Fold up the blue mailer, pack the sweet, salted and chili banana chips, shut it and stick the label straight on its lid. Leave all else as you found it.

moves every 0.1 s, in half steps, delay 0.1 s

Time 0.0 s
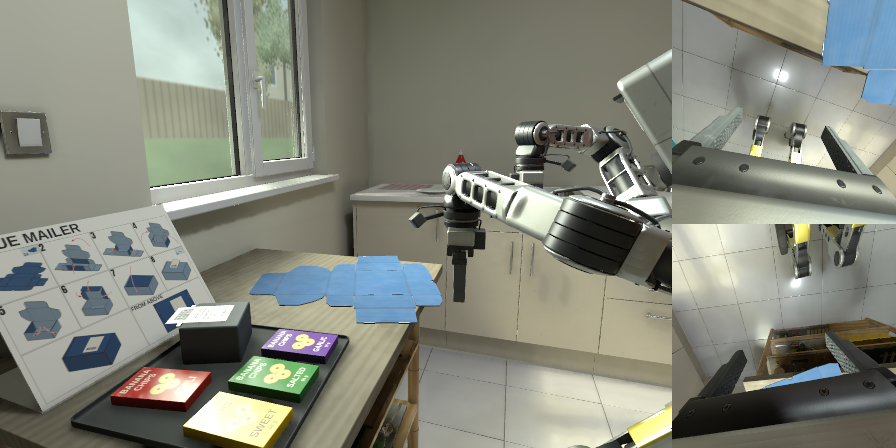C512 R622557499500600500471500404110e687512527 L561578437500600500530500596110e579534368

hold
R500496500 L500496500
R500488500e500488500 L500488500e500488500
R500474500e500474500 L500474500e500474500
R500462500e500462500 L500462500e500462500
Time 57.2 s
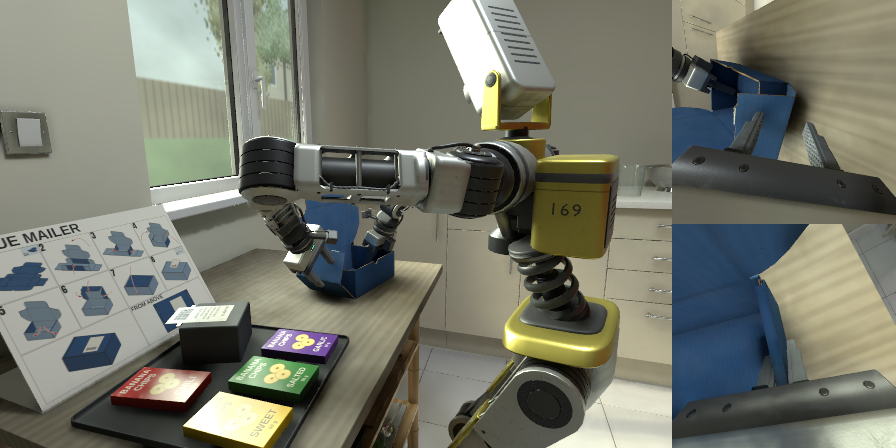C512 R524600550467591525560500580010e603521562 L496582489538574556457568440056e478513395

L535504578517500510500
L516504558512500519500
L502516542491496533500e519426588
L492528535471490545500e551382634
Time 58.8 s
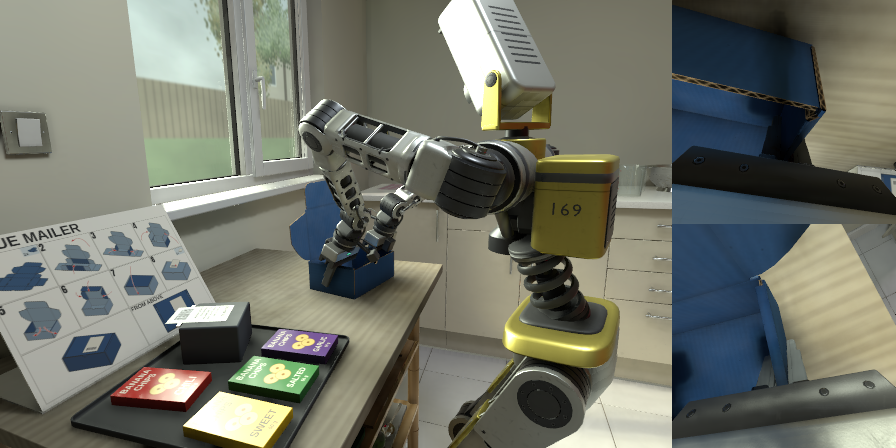C512 R524600550467591525560500580010e603521562 L493598508464590526442500419009e497497447

hold
hold
hold
hold
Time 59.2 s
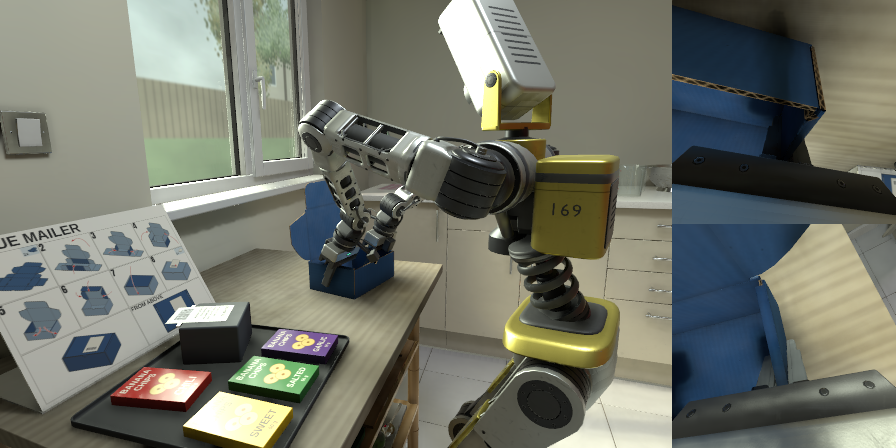C512 R524600550467591525560500580010e603521562 L493598508464590526442500419008e497497447

hold
L498524500500498498509e488526499
L498536500e480542496
L496548500e482548498
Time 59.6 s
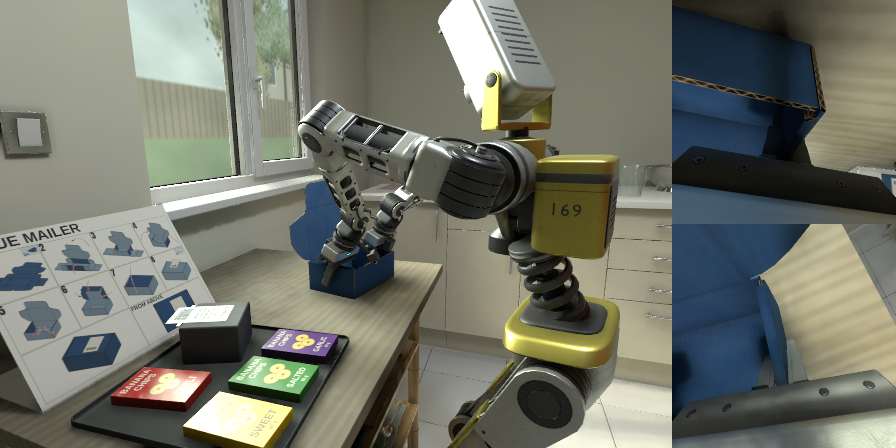C512 R524600550467591525560500580010e603521562 L493599508464590526442500419009e495500446

L496550500500498500509e488548503
L496546500
hold
hold
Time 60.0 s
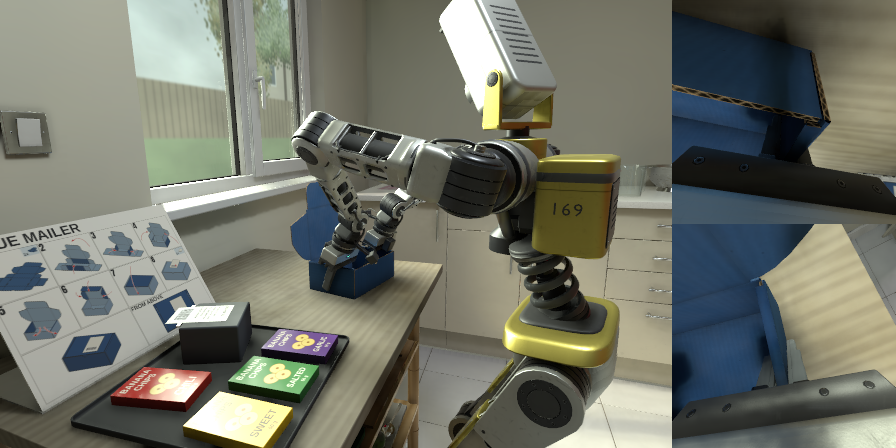C512 R524600550467591525560500580010e603521562 L493601508467591524442500419010e493503445

hold
hold
hold
R495508506504500504490 L491514505505500509490e494518499
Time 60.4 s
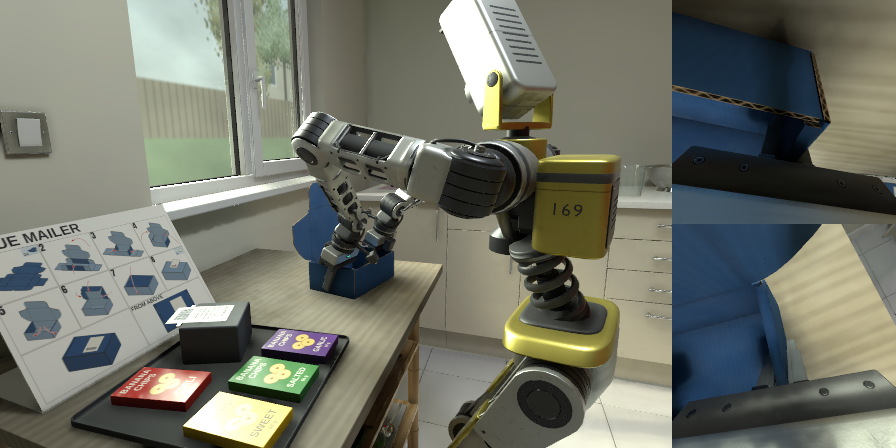C512 R524600550467591525560500580010e603521562 L493601508468592523442500419010e493503445

R491496507504500504522 L489494509505500509522e489516491
R491494507 L489490509e491510491
L495494506
R500498502
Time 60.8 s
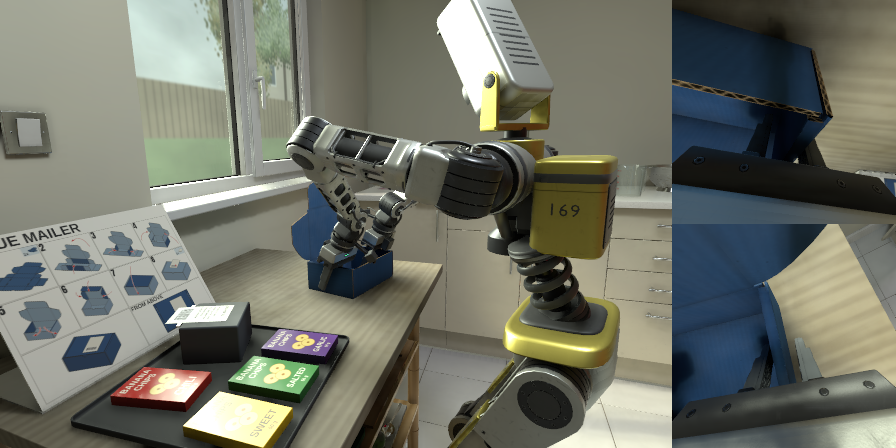C512 R523599551466591526560500580032e603521562 L492599509465591524442500419032e491504443

R502494500 L502494500
R513462491 L513462491e490486479
R524424482 L524424480e487468465
R530404481500496500500 L529406471500498500500e492446457
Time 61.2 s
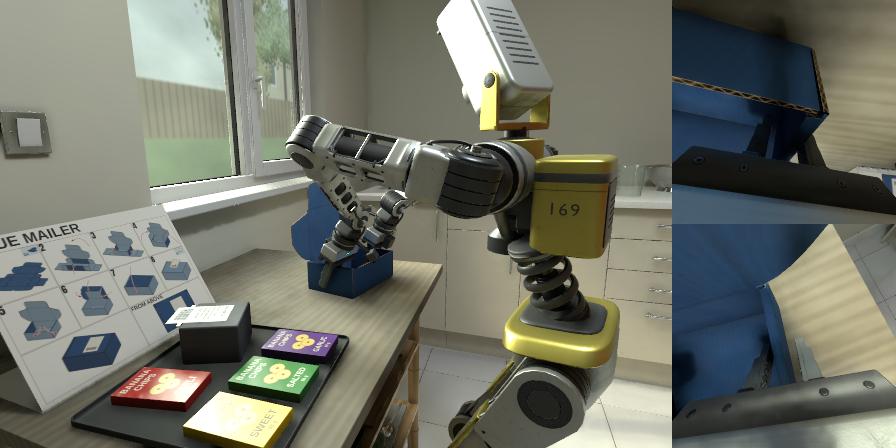C512 R524596551465590526560500580032e605519562 L493596509464590525442500419032e490503441

R531408487500488496500e542448502 L522414460498498496500e497444453
R525424512501466488500e544450498 L500450436493498487500e484462434
R518442540500444480506e546464499 L481486412490496481504
R513452554498432476500 L468506400488494479500
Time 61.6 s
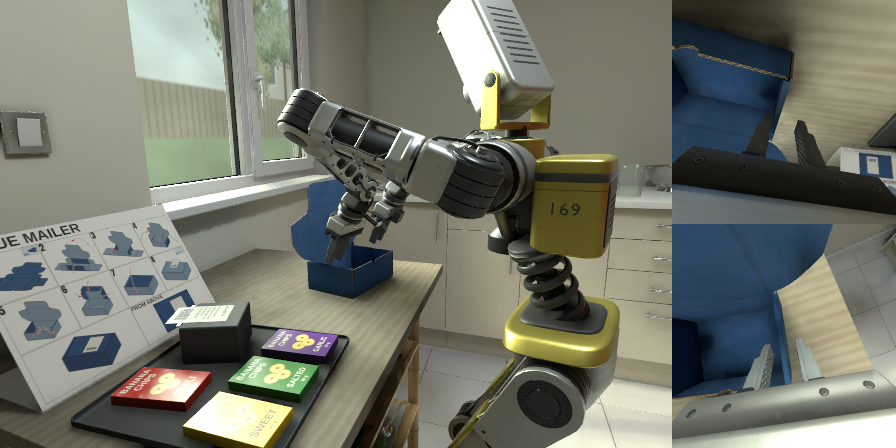C512 R531575550466592521545496589032e616507563 L496579497469592523443501418032e486492425

R509454555498428476500 L466510398486494477500
R502452557500424476505 L466510396486494477512e473528389
R494450558500420476500 L465512390486494475500e480540381
R482448557501416474500 L461514386486494475514e488550376
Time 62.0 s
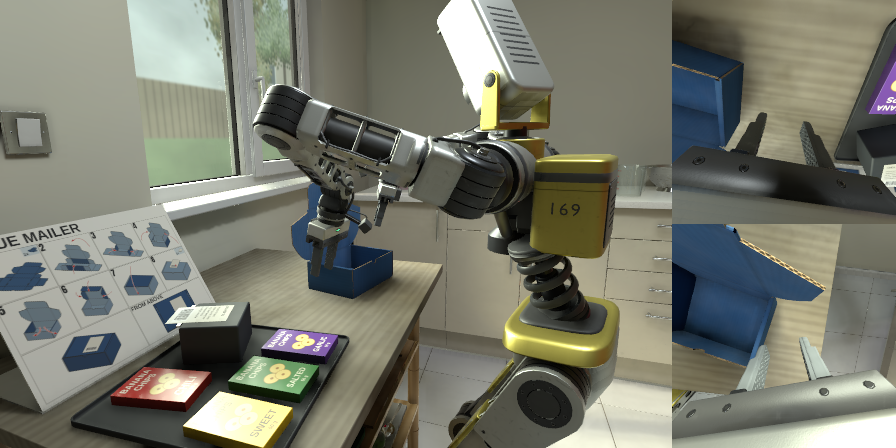C512 R532566561475597506500494600043e618505562 L490580478482597514447502415048e481495407

R470448555501416472500 L461512384486494475500e500552379
R465452551503420474500 L463512388486494477515e512538399
R465458545502428476500 L466512400488494479500e516536417
R468462541502434480503 L469508409488496481514e519536430
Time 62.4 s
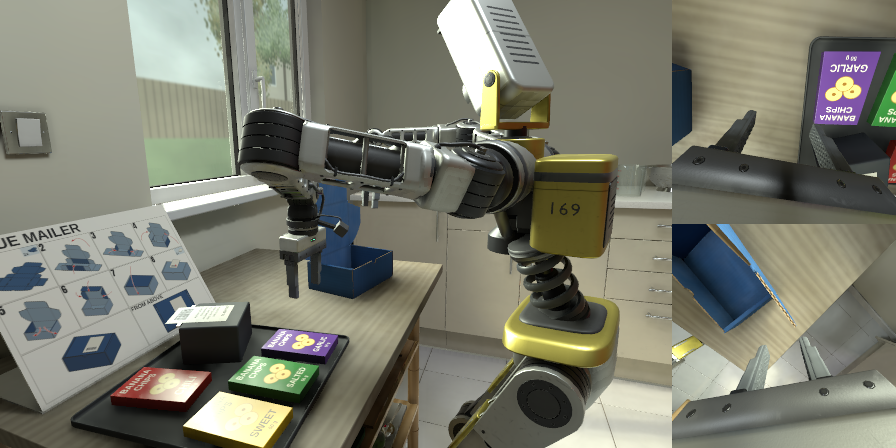C512 R526554574496600495437501578043e595502557 L481583450502600503452504413077e482507378

R477474526501456486500 L465508402488496479500
R491492511 L462510392486494477510
L461510388486494477500
R502502502502500500500 L461512386486494477503
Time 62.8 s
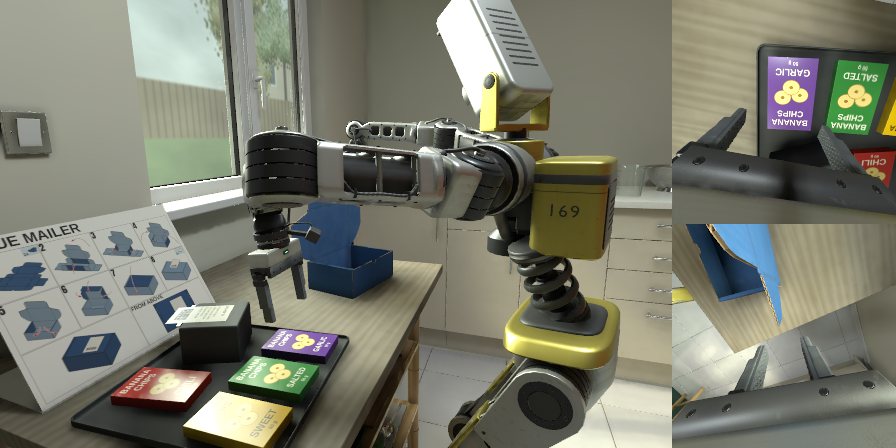C512 R522549578506600496420507559046e585502552 L473585429518598495456504410101e488513364

L461512386486494475500
L461512386484494474500
L461510386484494476500
L461510386484494476500
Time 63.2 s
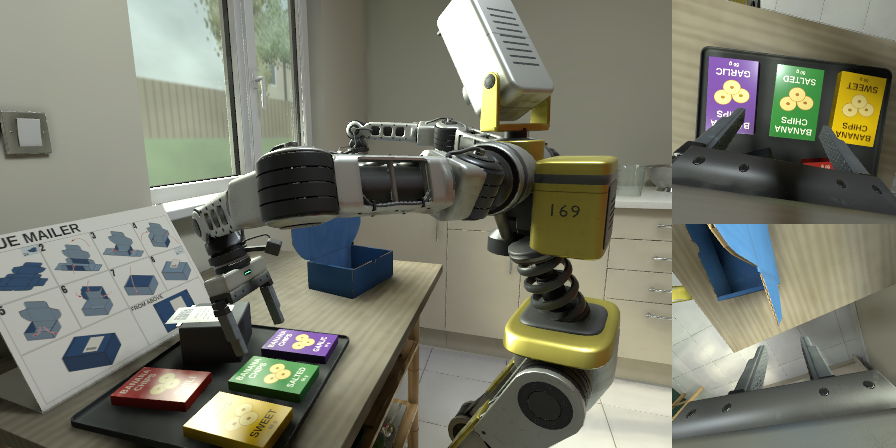C512 R522549578505600496419507559046e586502552 L466587407535593488460503408104e490516359

L461510386486494477500
L460510392486494477500
L473508427489496485500
L487504471
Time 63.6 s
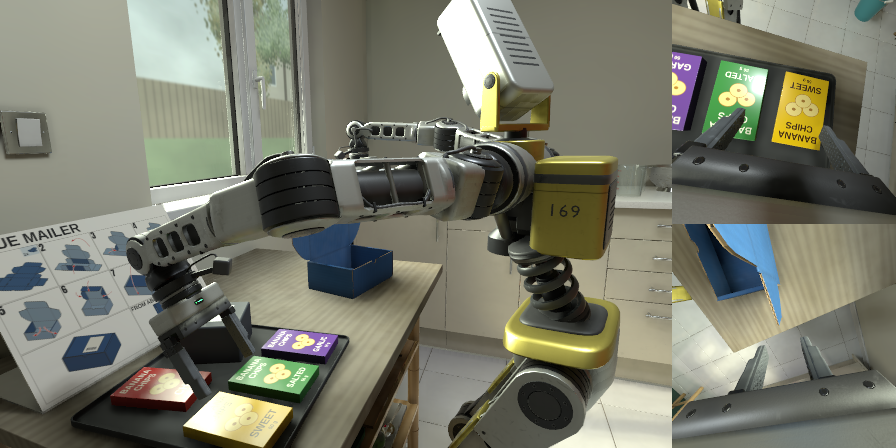C512 R522549578505600496419507559046e586502552 L457589380553583482466501406104e489519362

hold
L498500500
hold
hold
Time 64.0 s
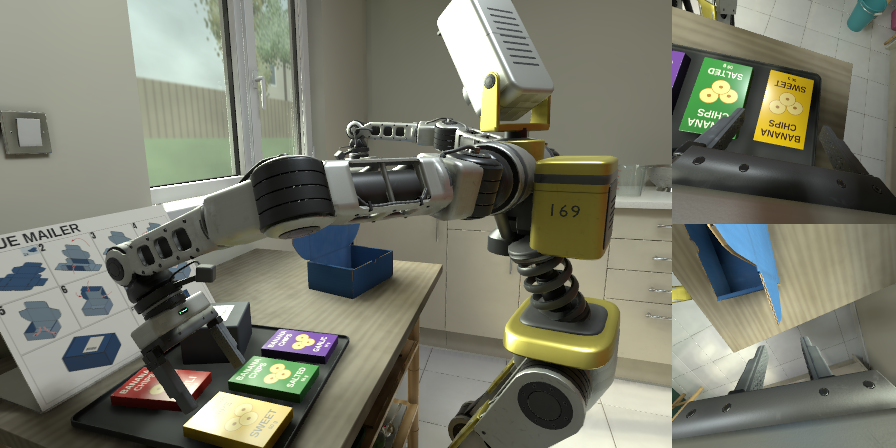C512 R522549578505600496419507559046e586502552 L456589379554582480465500406104e488519362

hold
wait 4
L513518495
L527538489500502500500
L534546485
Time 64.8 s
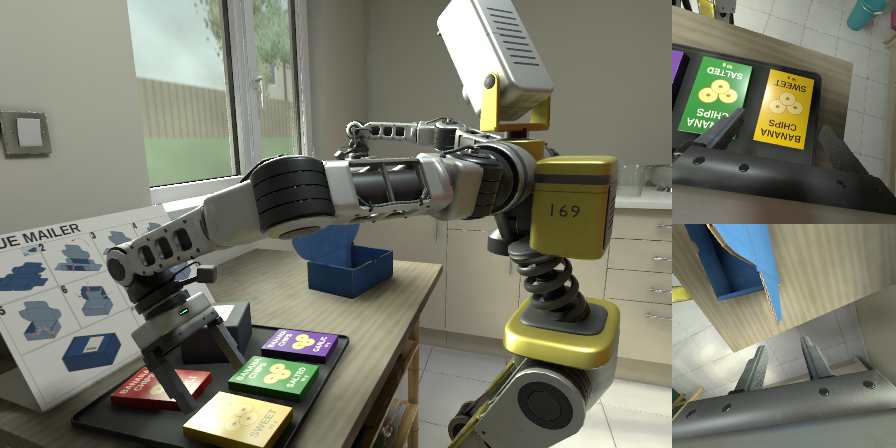C512 R522550578505600496419507559046e586502552 L458592378553582480465500406104e490520360

L529544487
L521532490
L513518493
L504508498
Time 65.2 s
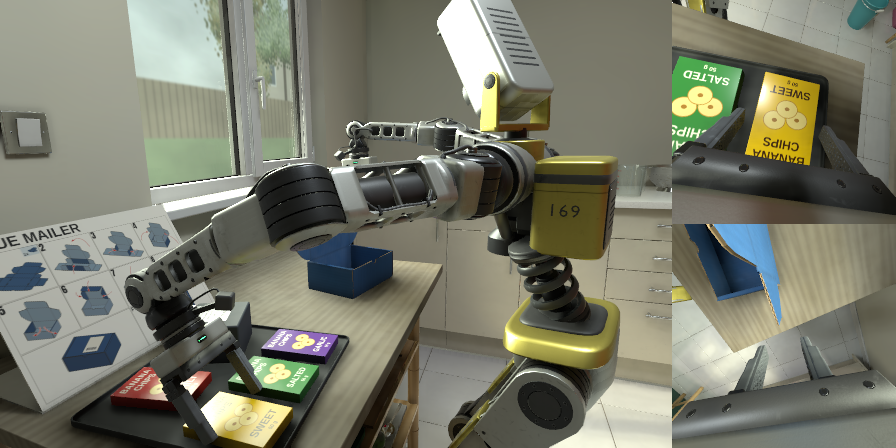C512 R522549578505600496419507559046e586502552 L463599376553582480464500407104e491521358

hold
L500500500
L500500500500500500466
L500500500
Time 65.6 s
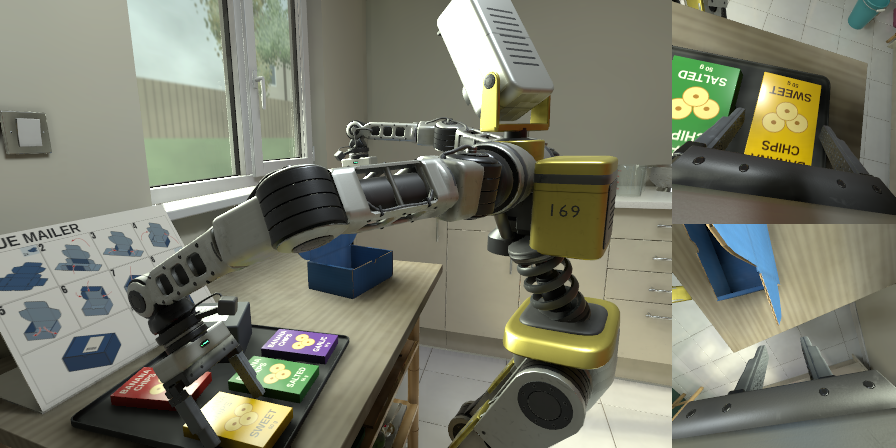C512 R522549578505600496419507559046e586502552 L464600375553582480465500407104e491522358

hold
hold
L500496500
L500480500
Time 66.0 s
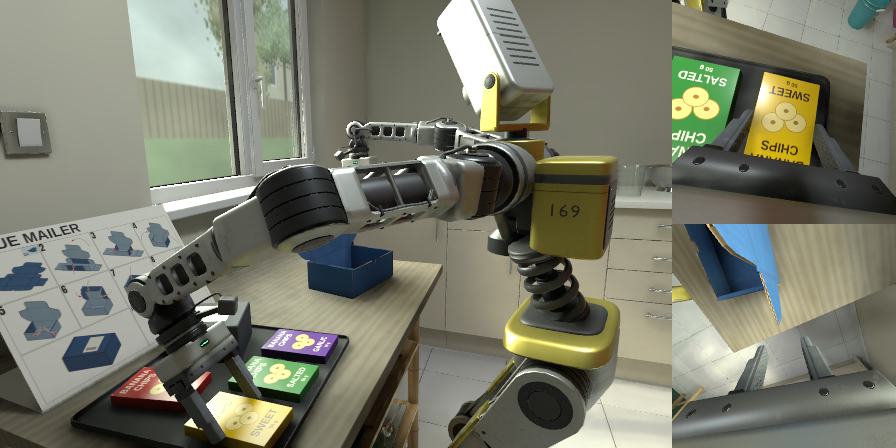C512 R522549578505600496419507559046e586502552 L464600375553582480465500406082e491522358

L501462506
L511452533500498500500
L518450560500496498500
L523452573498496498500
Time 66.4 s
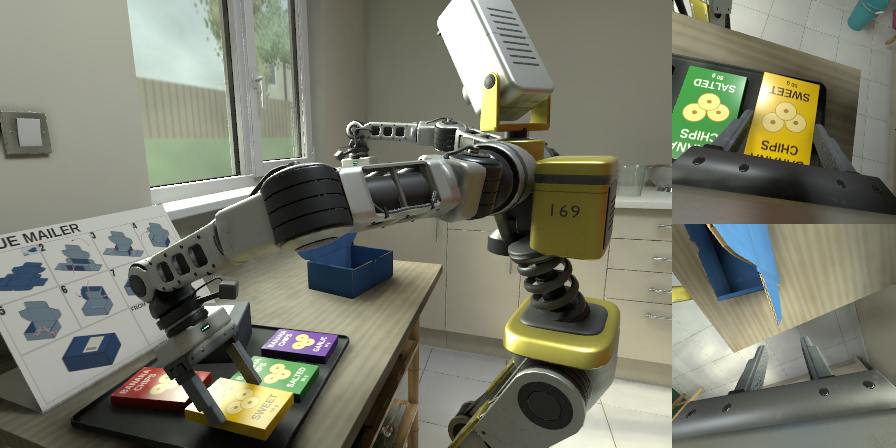C512 R522549578505600496419507559046e586502552 L464594378553582480465500406082e493521356

L521456570500496500500
L514472546500496500500
L506490517
hold
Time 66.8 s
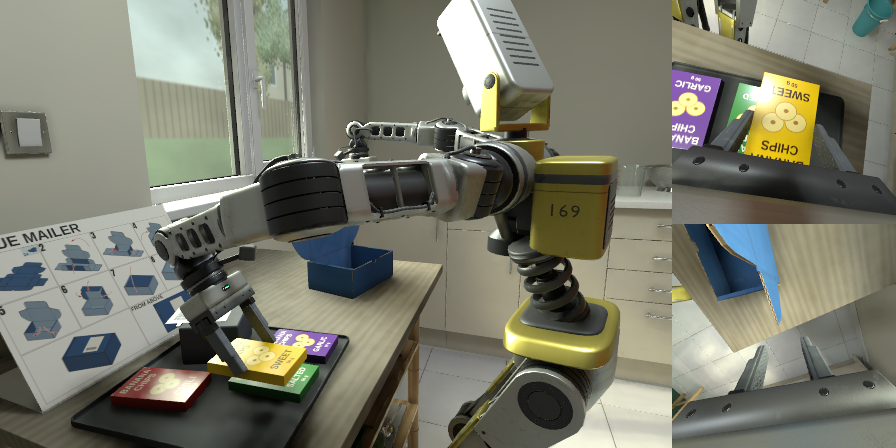C512 R522549578505600496419507559046e586502552 L469585392554582481468500405082e492519357

L500500500
hold
hold
L512512541
L521524576500502500500
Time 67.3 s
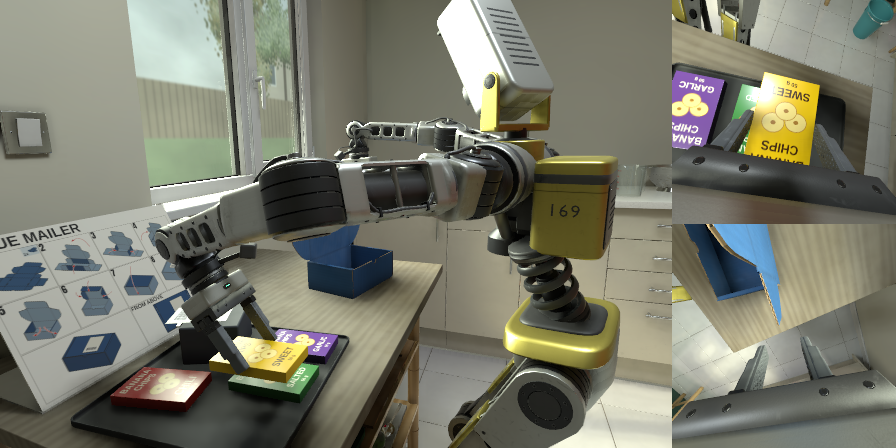C512 R522549578505600496419507559046e586502552 L469585393554582482468500405082e491519359

L516542562
L508552523
L502542502
L500522500502500500522
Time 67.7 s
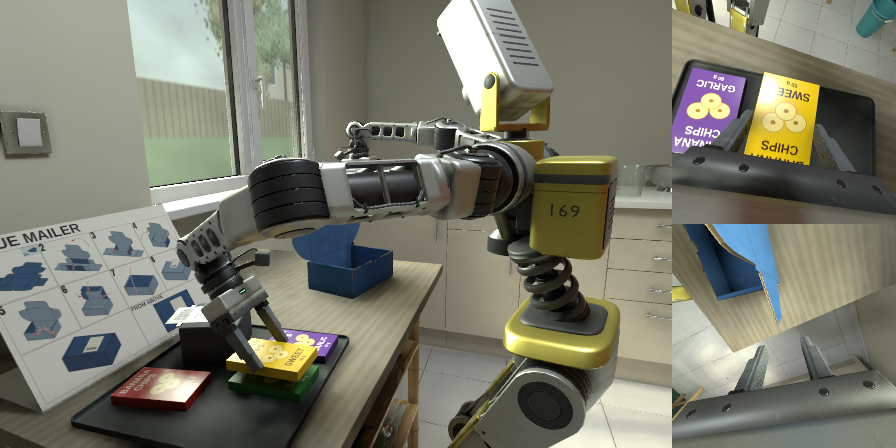C512 R522549578505600496419507559046e586502552 L472594403554582481467500406082e487520365

hold
L500502500
hold
L500502498500500504500
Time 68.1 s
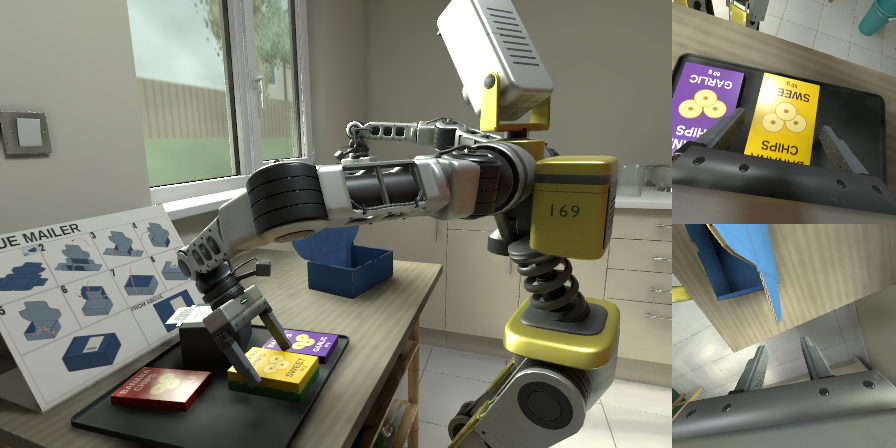C512 R522549578505600496419507559046e586502552 L472596403554582481467500406104e487521365

L500512498504500519500
L500522500513500535500
L500526500516500544500
L500526500514500542466
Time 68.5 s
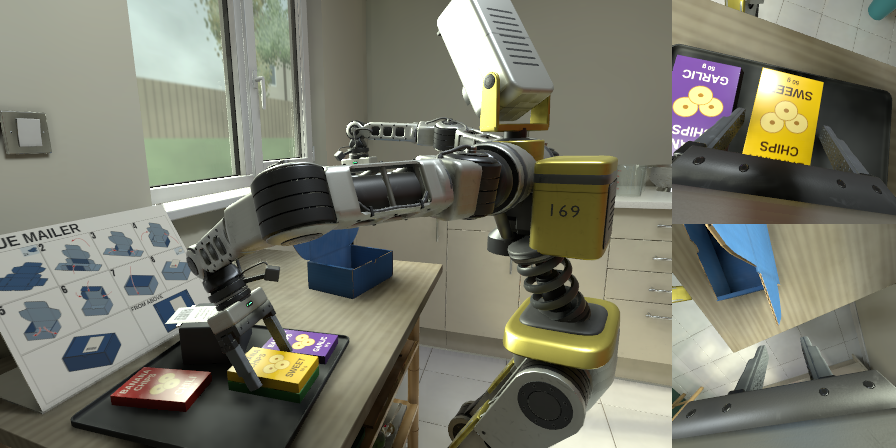C512 R522550578505600496419507559046e586502552 L472598403543589485467500406104e490521359

R500500500 L500516502510500525500
hold
hold
R500500500 L498500500
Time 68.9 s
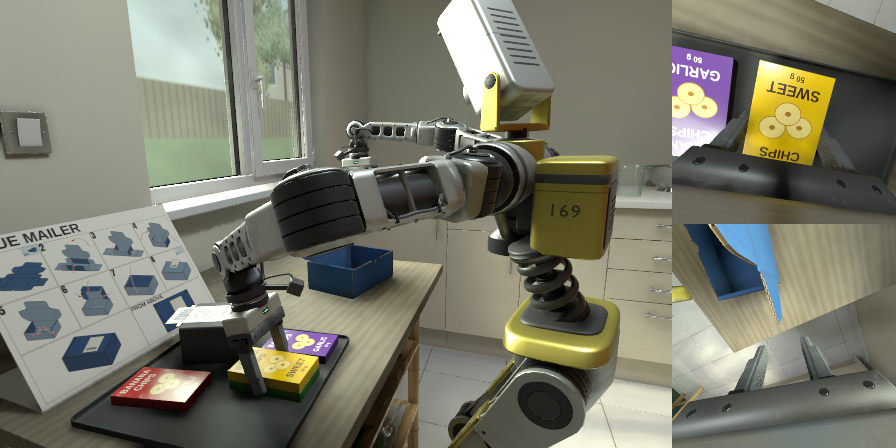C512 R522549578505600496419507559046e586502552 L472601403525596491467500406083e496522352

L494480495
L483458488502496502500
L454454473500492500500
L426464459498488498500
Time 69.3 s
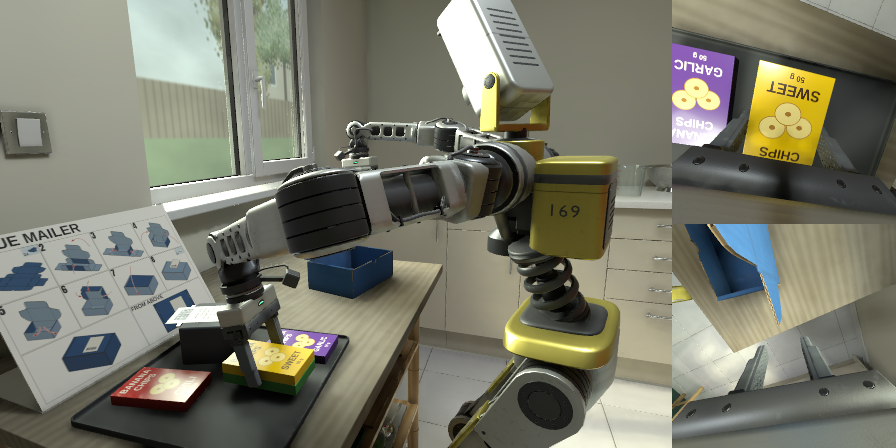C512 R523549578505600496419507559046e586502553 L467595400524597492470500405083e498522350

L407470469500488498500
L399470488500486500500e463480547
L400470512498486502500e449474567
L409472527498488502500e448482575
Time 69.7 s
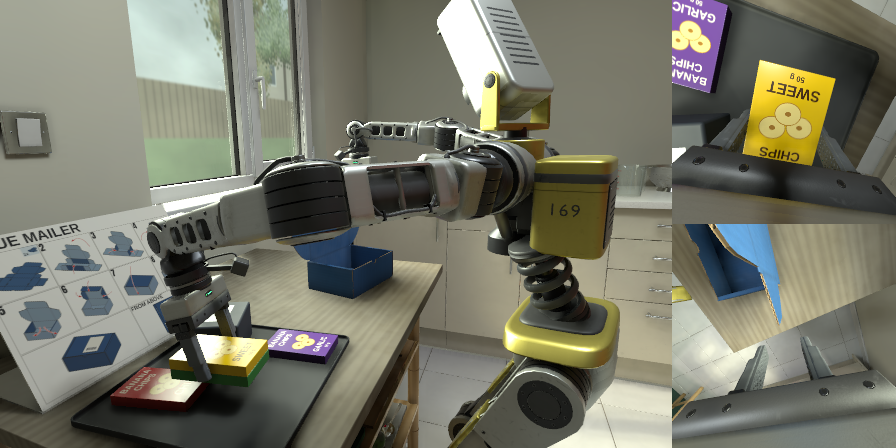C512 R522549578505600496419507559046e586501553 L447588397526596495480500402083e490518360

L442482522
L477494510500498500500
hold
hold
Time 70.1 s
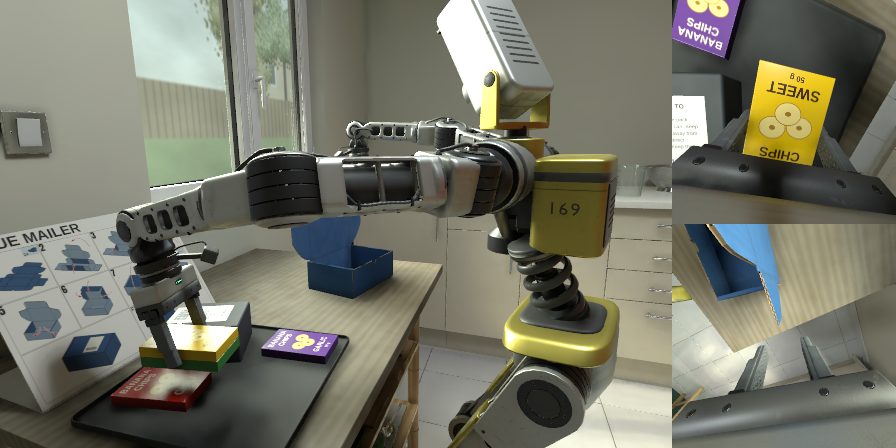C512 R522549578505600496419507559046e586501553 L439586400526596496483500401083e486517367

hold
hold
L468504497
L438512492
L438522494500498500500
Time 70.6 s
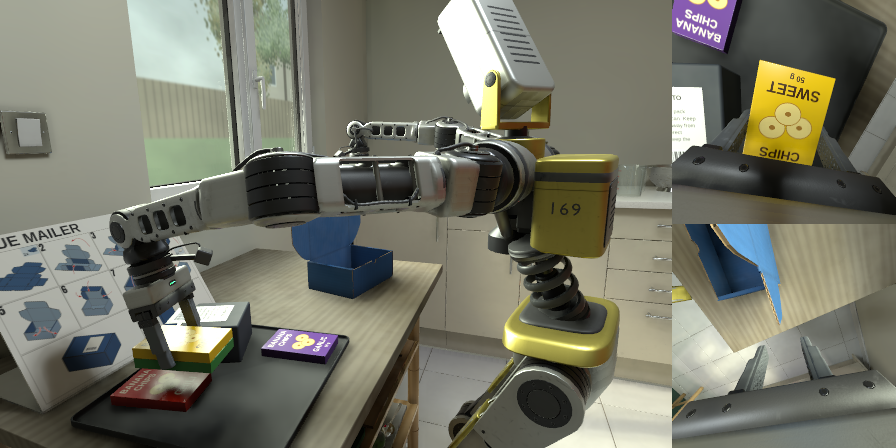C512 R522549578505600496419507559046e586501553 L435587399526596496483500401083e485518369

L452530493
L472536495
L490540499
L500530500
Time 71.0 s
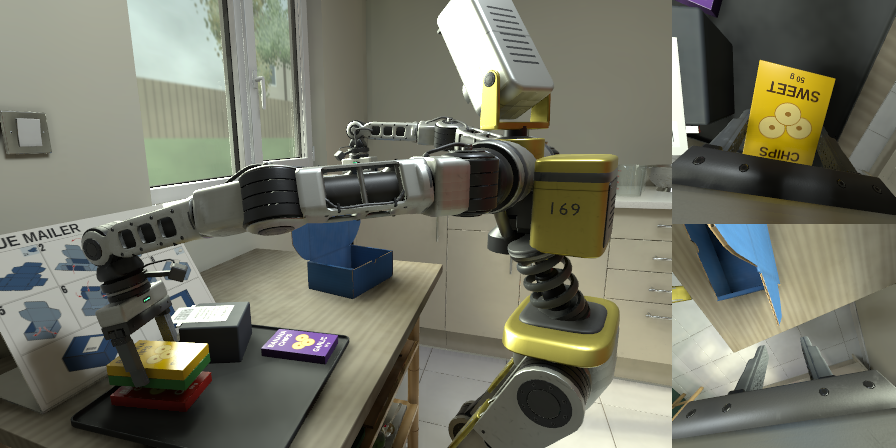C512 R522549578505600496419507559046e586501553 L426595398526596496484500401083e479523383

L500518500500500502521
hold
L500502500500500500500
hold
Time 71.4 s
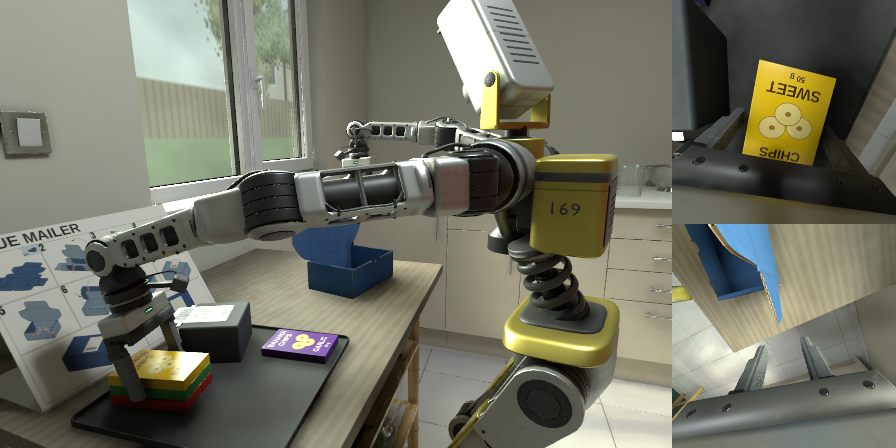C512 R522549578505600496419507559046e586501553 L426597398525597496484500401104e479524383

L500502500500500502500
L500510498503500514500
L500518498503500526500
L502520498505500533500
L500518502507500533466
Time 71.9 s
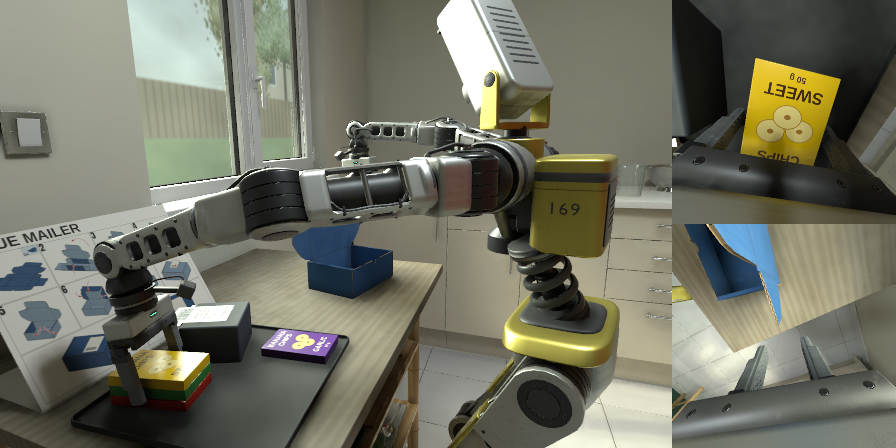C512 R522549578505600496419507559046e586501553 L426600398513599497484499401104e483522371

L500512502506500521500
hold
hold
L502496502
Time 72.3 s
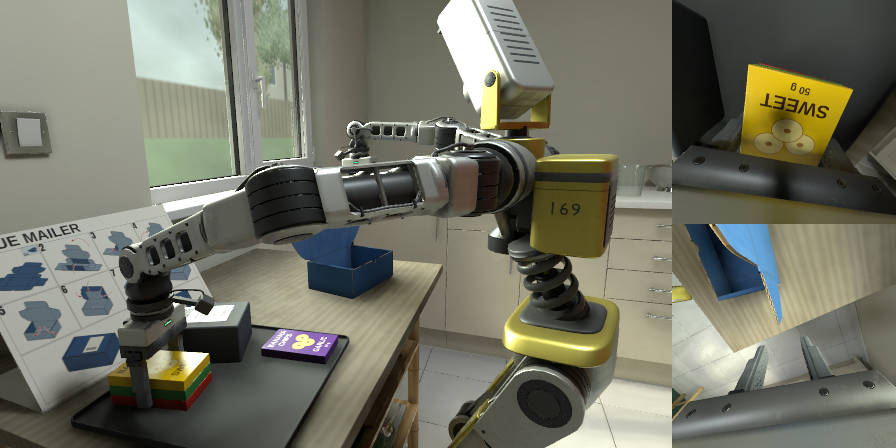C512 R522549578505600496419507559046e586501553 L426602398500600500483500401084e486522366

L505464511500494502500
L512424519500488502500
L523396532500482500500
L532392545500478498500e509470489
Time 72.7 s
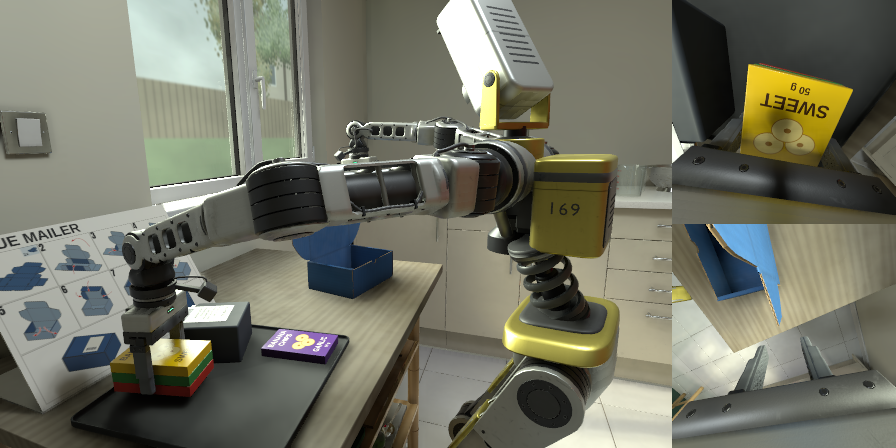C512 R522549578505600496419507559046e586501553 L428591401499600500489500401084e488518363

L542402562500476498500e504472496
L553418578500476498500e497476508
L561444590500476500500e490478519
L567468599500476500500
